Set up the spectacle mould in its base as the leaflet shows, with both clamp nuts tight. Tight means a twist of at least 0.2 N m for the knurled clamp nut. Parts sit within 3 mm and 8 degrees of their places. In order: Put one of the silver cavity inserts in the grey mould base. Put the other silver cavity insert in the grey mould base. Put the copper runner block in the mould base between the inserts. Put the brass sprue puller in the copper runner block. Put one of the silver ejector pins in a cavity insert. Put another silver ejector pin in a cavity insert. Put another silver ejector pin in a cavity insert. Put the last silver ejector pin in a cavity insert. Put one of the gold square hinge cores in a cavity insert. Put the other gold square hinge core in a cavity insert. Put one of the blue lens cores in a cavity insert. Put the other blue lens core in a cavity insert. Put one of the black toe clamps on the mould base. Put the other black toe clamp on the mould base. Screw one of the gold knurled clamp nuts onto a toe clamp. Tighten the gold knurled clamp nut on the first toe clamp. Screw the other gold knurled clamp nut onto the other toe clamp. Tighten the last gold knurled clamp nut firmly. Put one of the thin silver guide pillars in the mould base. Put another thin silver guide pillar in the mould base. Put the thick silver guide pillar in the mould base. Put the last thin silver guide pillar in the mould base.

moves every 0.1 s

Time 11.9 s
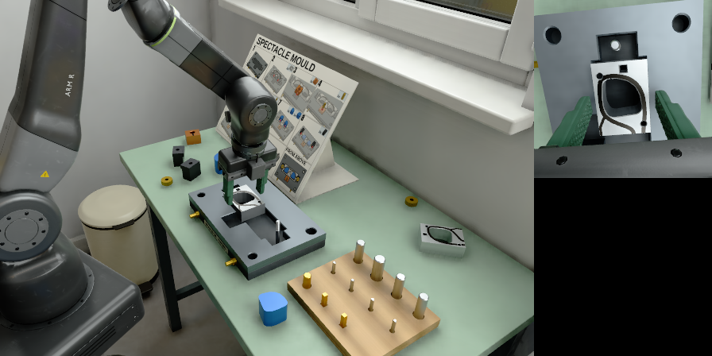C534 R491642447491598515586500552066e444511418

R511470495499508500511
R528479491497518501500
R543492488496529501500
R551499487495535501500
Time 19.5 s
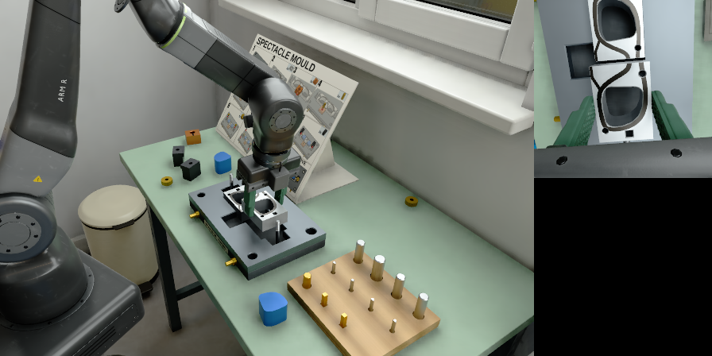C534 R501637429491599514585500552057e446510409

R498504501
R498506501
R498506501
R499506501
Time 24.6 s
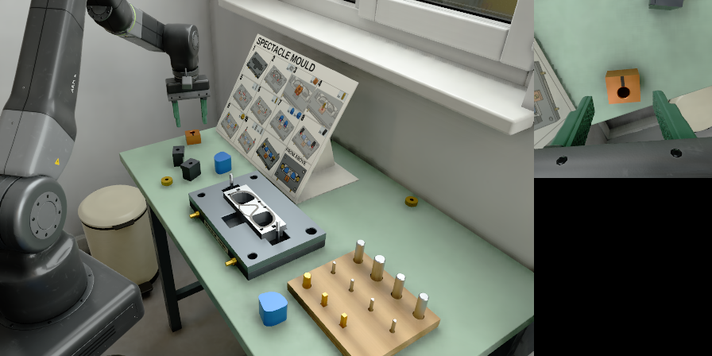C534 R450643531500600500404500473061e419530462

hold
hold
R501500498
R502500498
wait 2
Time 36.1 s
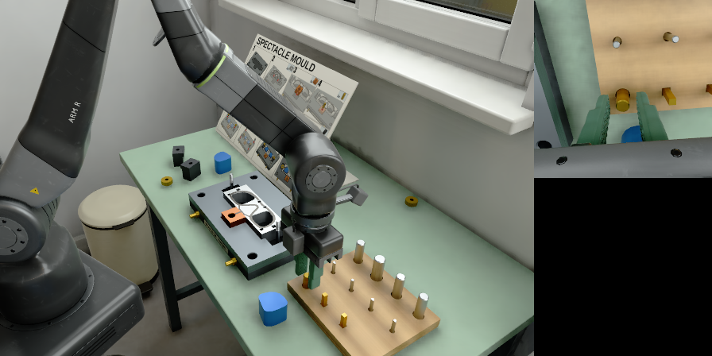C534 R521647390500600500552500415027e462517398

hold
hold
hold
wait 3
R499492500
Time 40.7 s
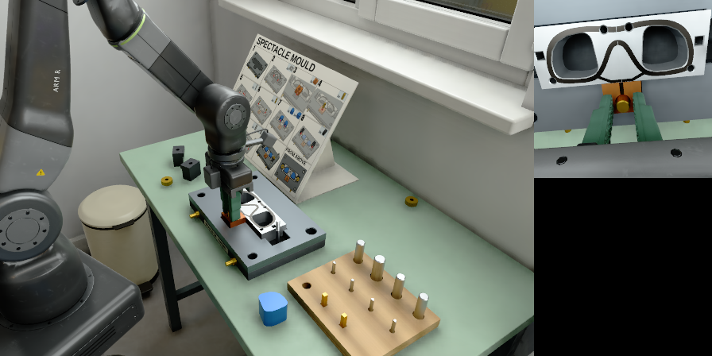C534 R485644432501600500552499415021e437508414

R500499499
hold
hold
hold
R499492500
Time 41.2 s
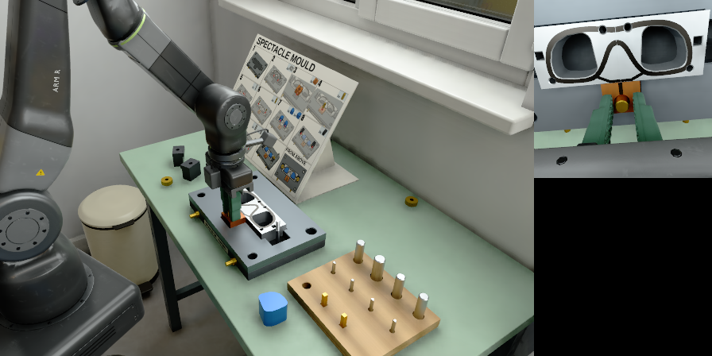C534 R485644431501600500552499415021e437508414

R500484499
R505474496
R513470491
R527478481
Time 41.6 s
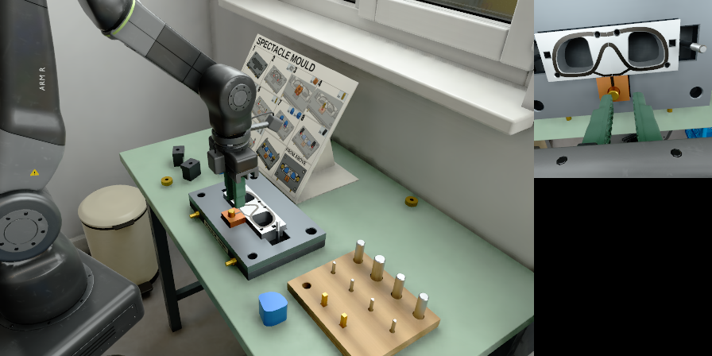C534 R489633429502600500552499415021e431505408

R539491473
R545498469
R545497469
R545497469
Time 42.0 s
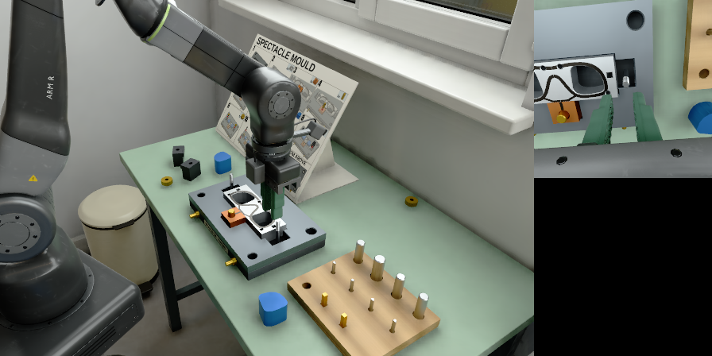C534 R505632417501600500552500415021e441507405

R545497469499500500500
R544497469499500501500
R543499470
R539506474500500500500
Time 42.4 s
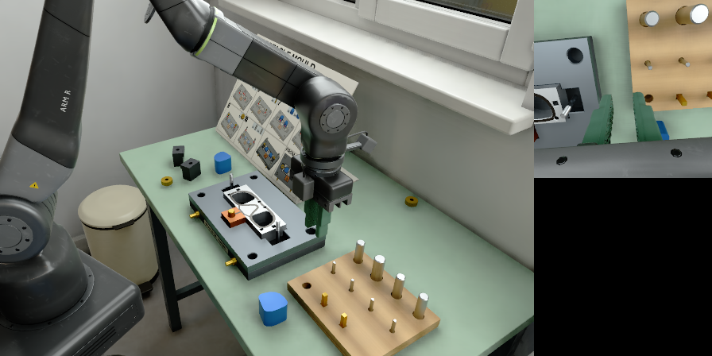C534 R527631403500600500552500415021e454512402

R532513479
R518518488
R505517496
R499510500
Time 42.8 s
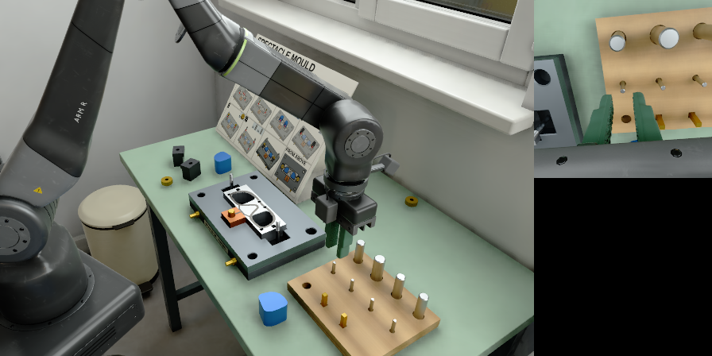C534 R534638398499600500552500415021e464518400

R498503500
hold
hold
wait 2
R499504500
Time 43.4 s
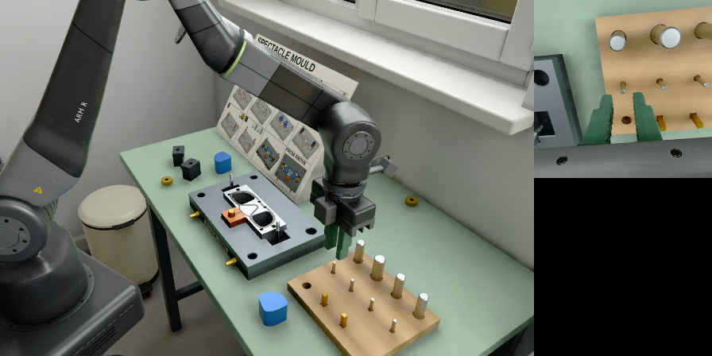C534 R533639398500600500552500415021e464518401

R499510500
R500517500
R500519500
R499515500
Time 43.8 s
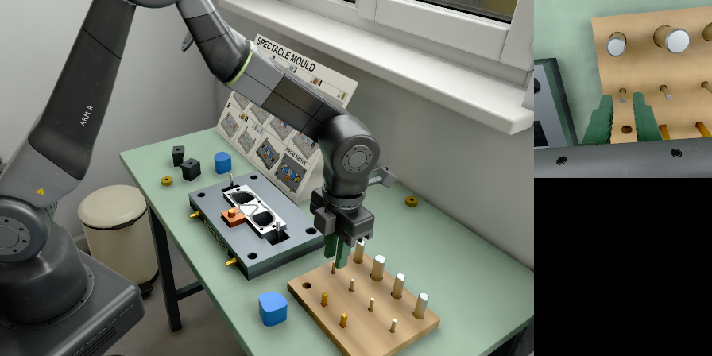C534 R534645398500600500552500415021e468521401

R499508500
hold
hold
R499499500500500499479
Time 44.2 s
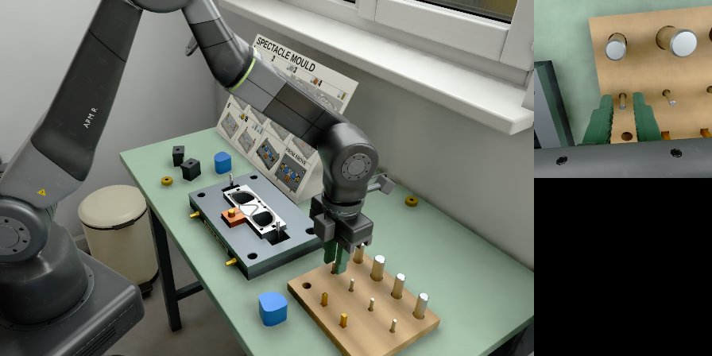C534 R534647398500600500552500415021e469522402

hold
R499500500500500500500
hold
hold
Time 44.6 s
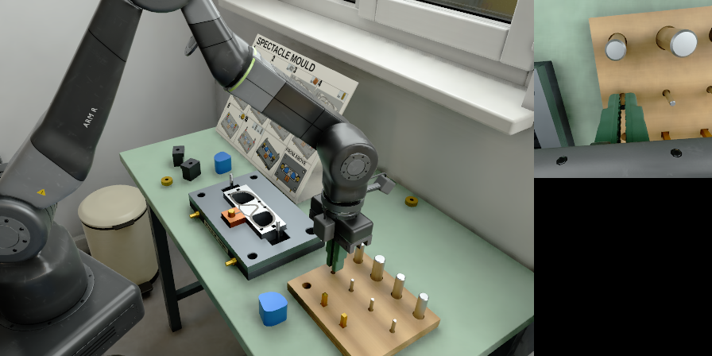C534 R534647398500600500552500415004e469522402

hold
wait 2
R499493500
R498484500
R498474501
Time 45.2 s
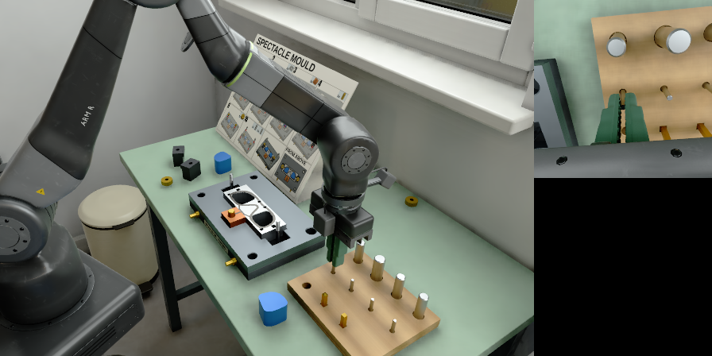C534 R533643398500600500552500415004e467521401

R495469504
R483474516
R470483529
R464489536
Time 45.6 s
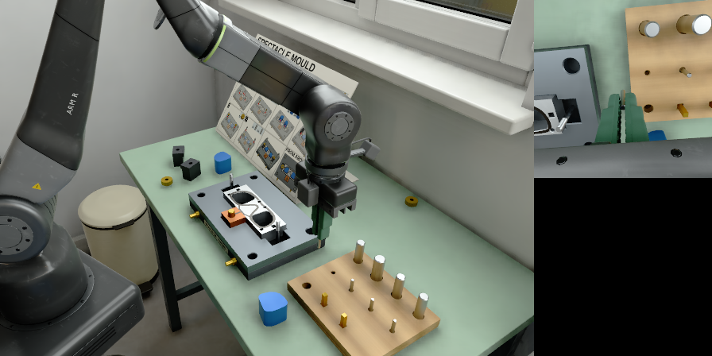C534 R525634407500600500552499415004e457514403

R463492537
R463494537
R462494537
R462493537
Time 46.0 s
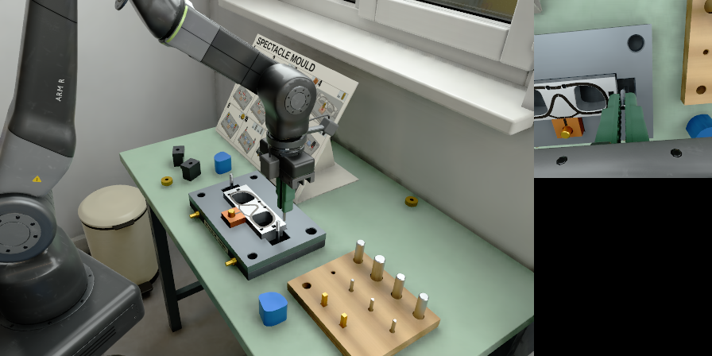C534 R511632421500600500552499415004e445509408

R462493538
R463493538
R463493537
R463493537
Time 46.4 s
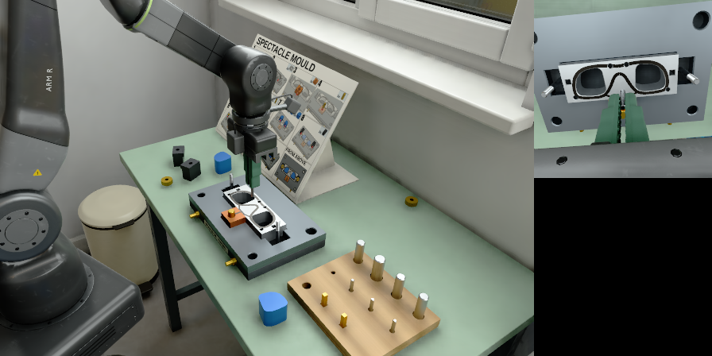C534 R494629439501600499552499415004e434506411

R463495536
R468504532
R476514525
R487519514
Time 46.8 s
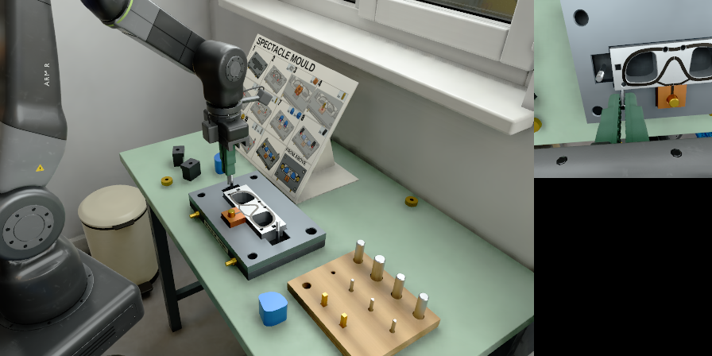C534 R482630450501600499552499415004e428505415

R495517504
R499510500
hold
hold
hold
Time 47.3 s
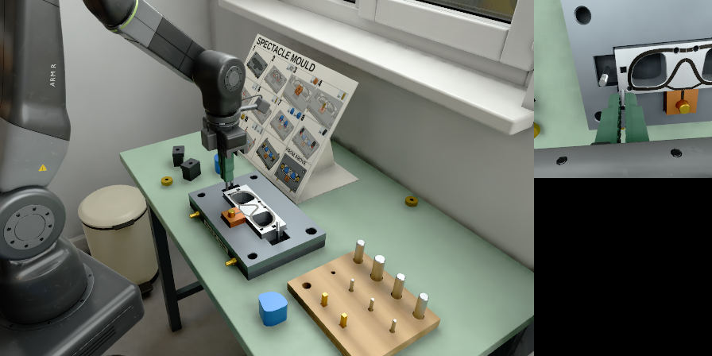C534 R481635452500600500552500415004e430507418

R501500496501500499500
R503502494
R502503495501500499500
R500504497
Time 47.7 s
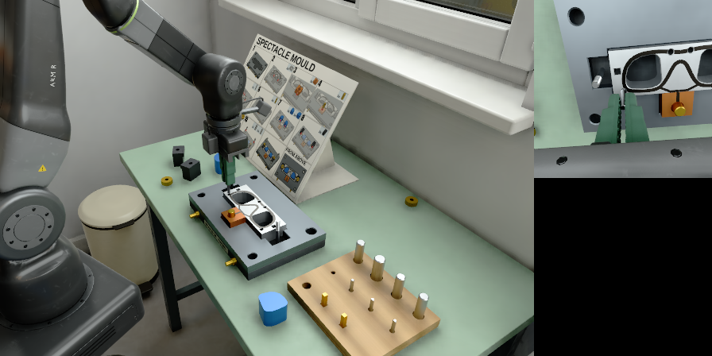C534 R482636450501600501552500415004e431507418

R500504499
R500504500
hold
R499500499
hold
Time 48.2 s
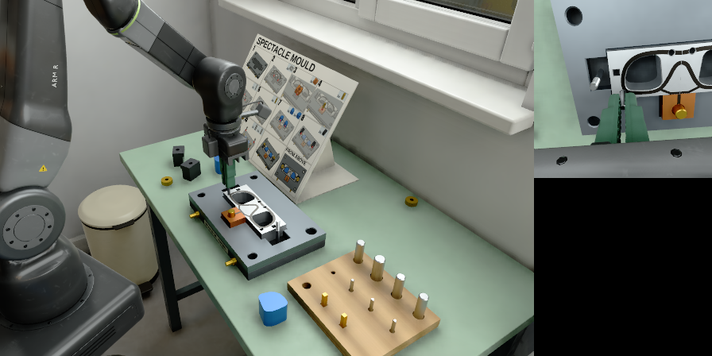C534 R482638450501600501552500415004e432507419

hold
R500506500
R500512500
R500514500
R499512499
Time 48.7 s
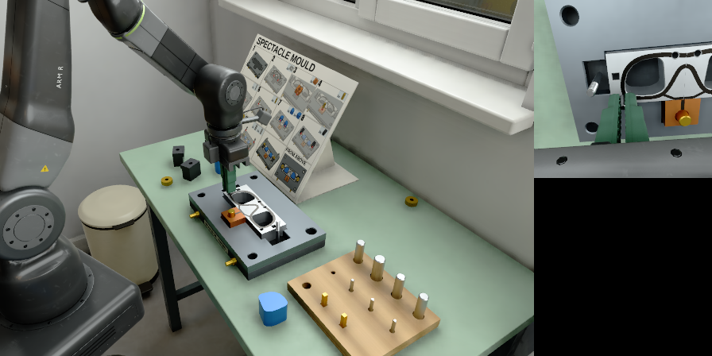C534 R482642450501600501552500415004e434509421

R499507499
hold
hold
R499500499500500500514
R499500499500500500509
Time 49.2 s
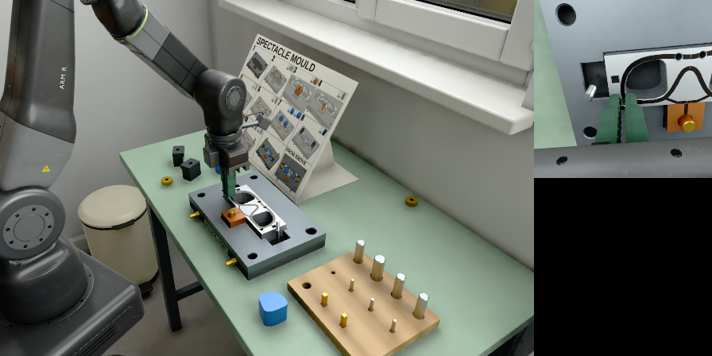C534 R482644450501600501552500415004e435510422

hold
hold
hold
hold
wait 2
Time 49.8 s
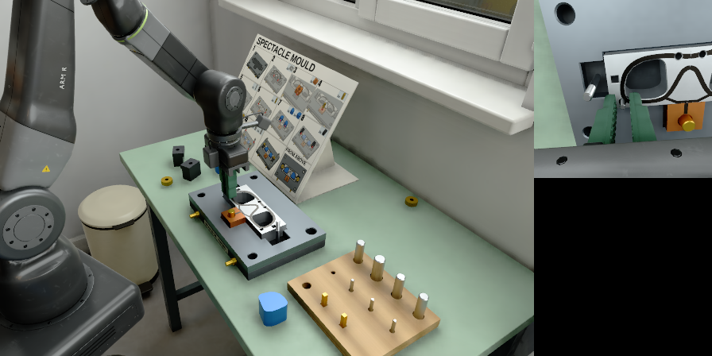C534 R482644450501600501552500415013e435510422

R500492500
R501483499
R505474493
R512471486500500500506
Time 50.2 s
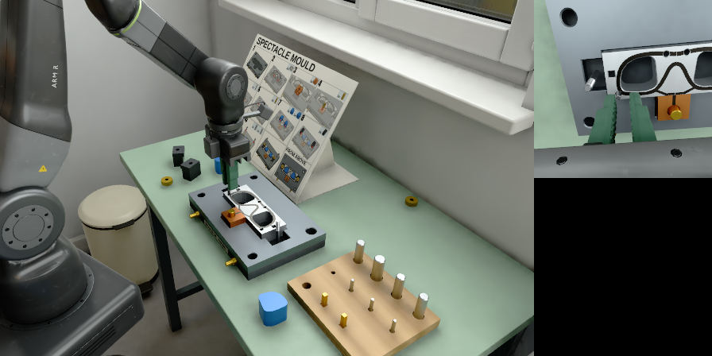C534 R484636448501600501552500415013e432507418

R523479474
R532491464
R538497459
R538498458
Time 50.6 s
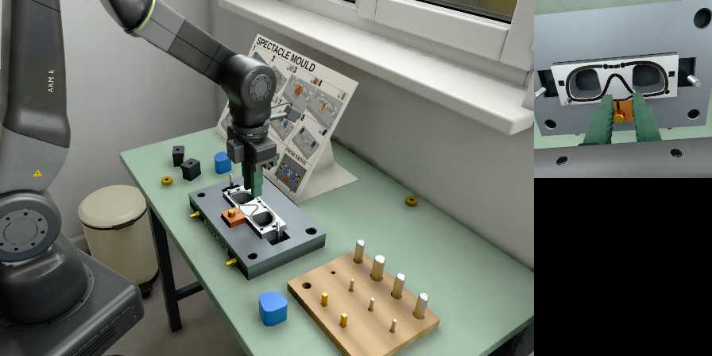C534 R498632433501600502552501415019e436506411

R538498459
R538499459499500500500
R538498458
R538498458
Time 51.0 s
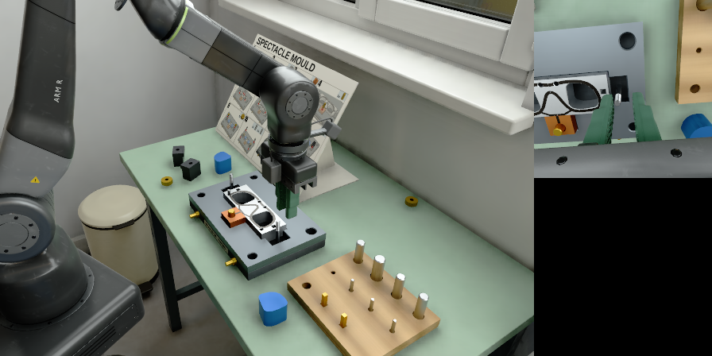C534 R512631418500600501552501415019e445509406

R538498459
R537498459499500500500
R537498459
R537499460
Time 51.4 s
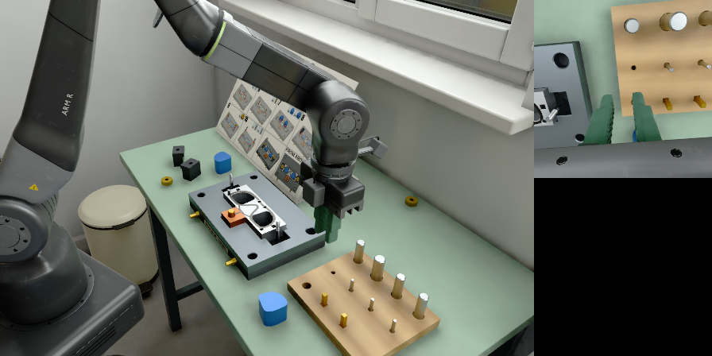C534 R530631398500600501552501415019e456513400

R533506463499500500500
R527513470
R515518483
R504518494
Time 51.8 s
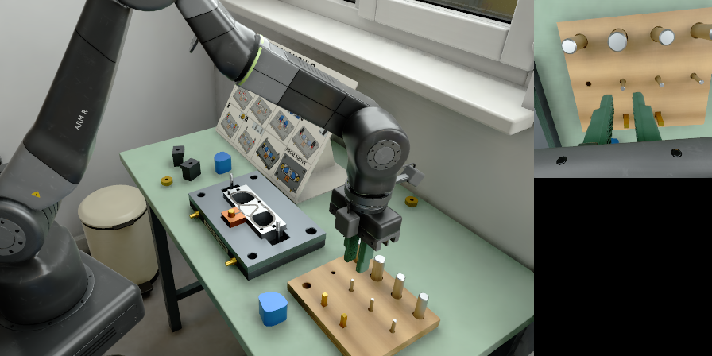C534 R540636388499600501552501415019e467520395

R499511500
hold
hold
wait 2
R499505500
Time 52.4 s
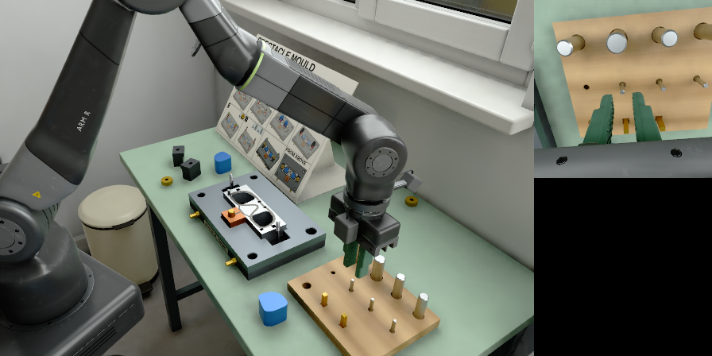C534 R540639388500600500552500415019e469521396

R498510500
R498516500
R499519501
R499515501
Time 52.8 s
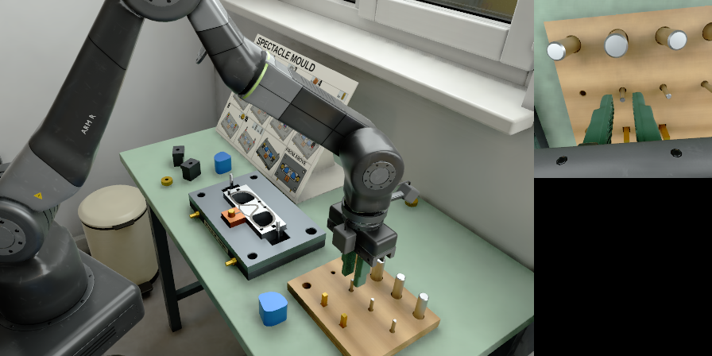C534 R540644388500600500552500415019e472524396

R499508500
R499503500
hold
R499499500
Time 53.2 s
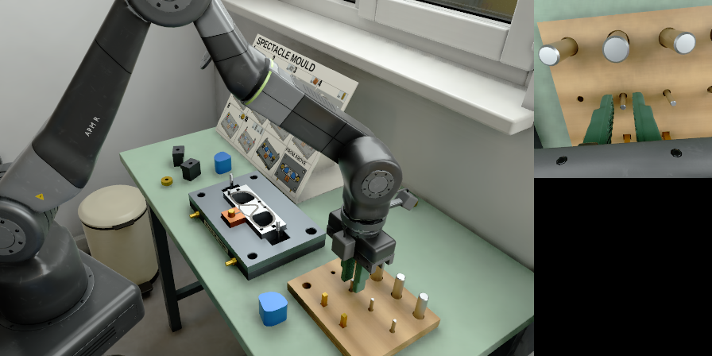C534 R540648388500600500552500415019e473525396

R499499500500500499480
hold
R499499500500500500500
hold
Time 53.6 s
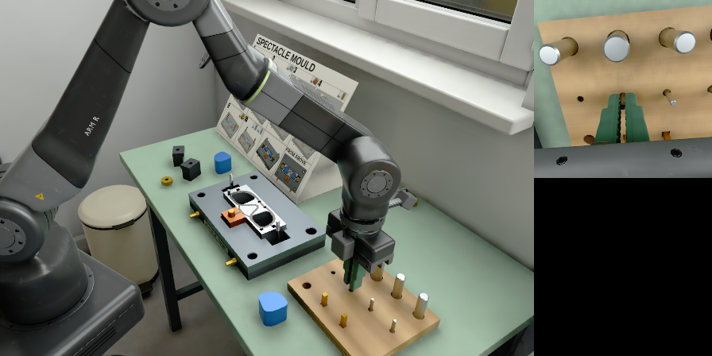C534 R540648388500600500552500415005e473525396

hold
hold
R499491500
R499483500
R497472502
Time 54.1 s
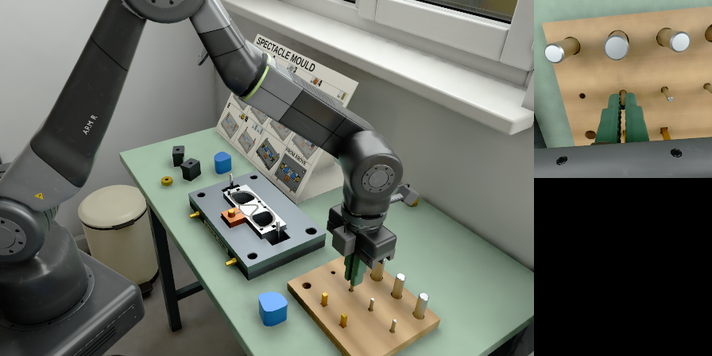C534 R540644388500600500552500415004e471523396

R493467507
R481473522
R470485536
R466491543
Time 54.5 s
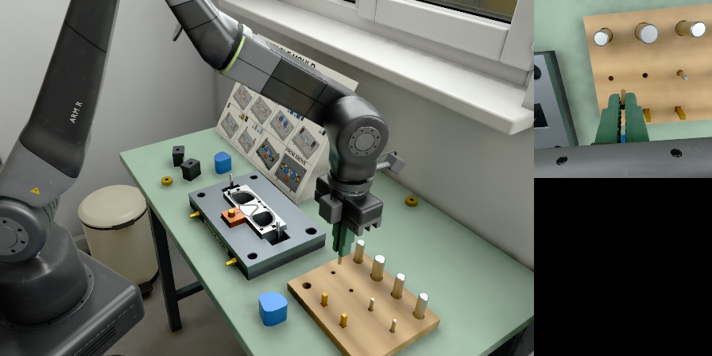C534 R533634396500600500552500415004e461516399

R465492544
R465493543
R465493543
R465493543
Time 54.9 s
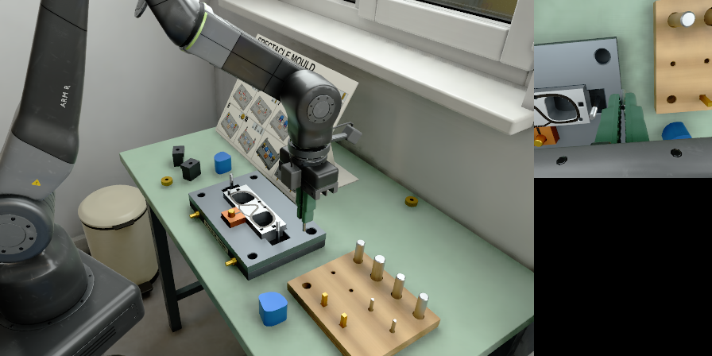C534 R520631413500600500552500415004e449511406

R464492544
R464492544
R465494542
R470502538
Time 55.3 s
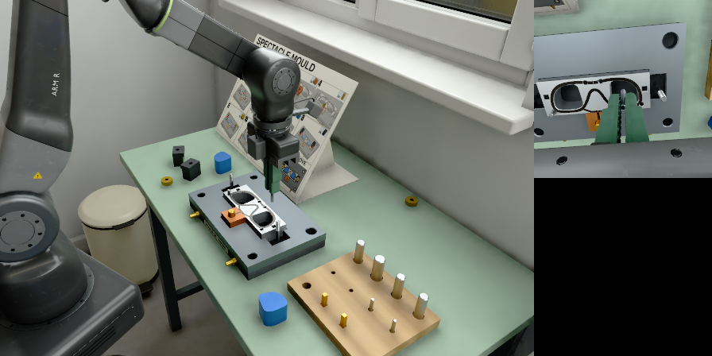C534 R504628434501600500552499415004e439507411

R475512531
R486517518
R495518506
R499511500
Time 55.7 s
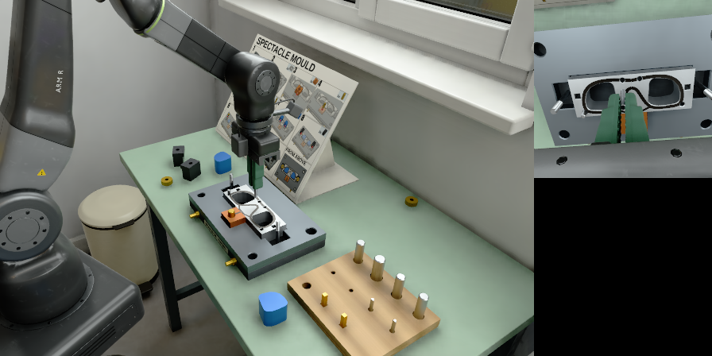C534 R497633442500600500552500415004e439509416

hold
hold
hold
R502501502
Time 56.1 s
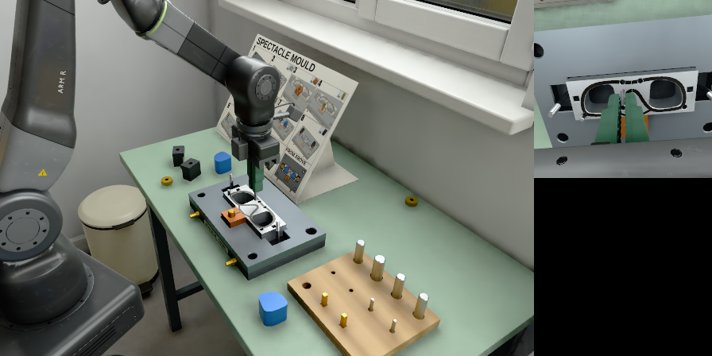C534 R497635442500600500552500415004e439509416

R505503503501500499500
R504504503
R502504501
R500504501
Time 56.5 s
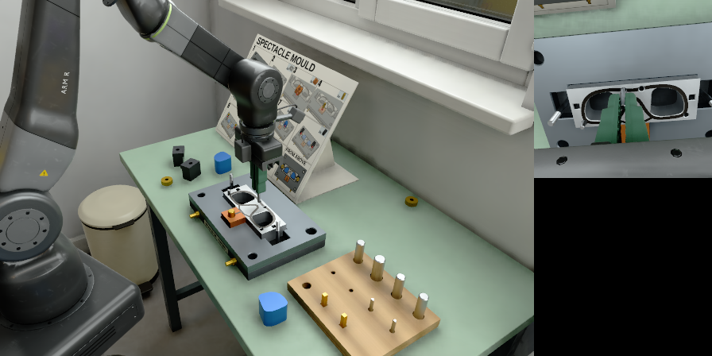C534 R499637443501600501552500415004e441510418

R500504500
hold
hold
hold
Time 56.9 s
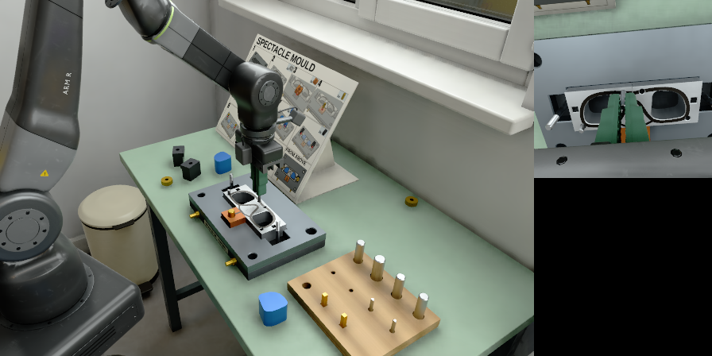C534 R499638443501600501552500415004e442510418

R499505500
R499512500
R499515499
R499512499
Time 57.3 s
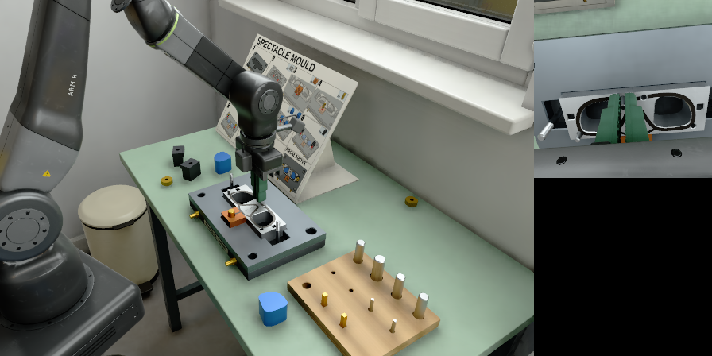C534 R499642443501600501552500415004e444512420

R499507499
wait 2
R499500500500500500514
R499500500500500500509
hold
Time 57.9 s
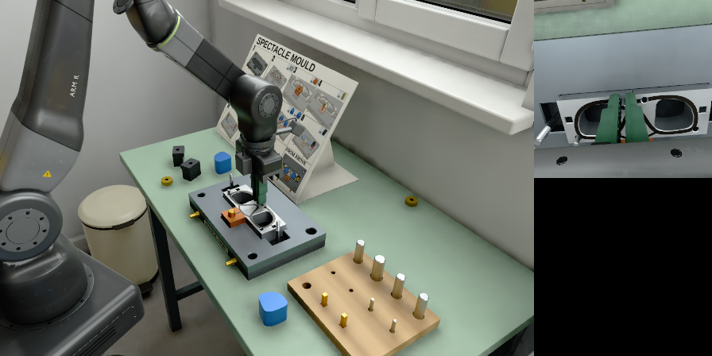C534 R499644443501600501552500415004e445513421

hold
hold
hold
hold
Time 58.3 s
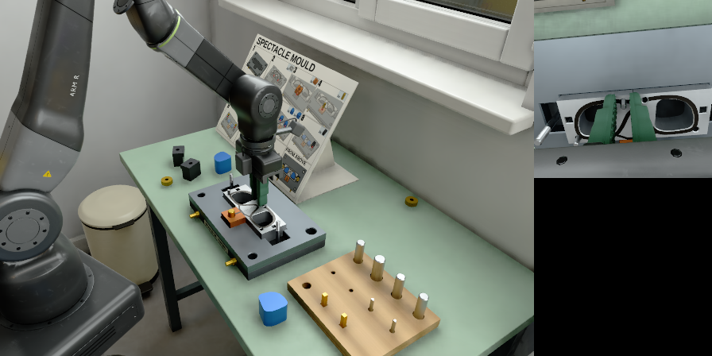C534 R499644443501600501552500415013e445513421

hold
R500499499
R500493499
R500484499
R502474495
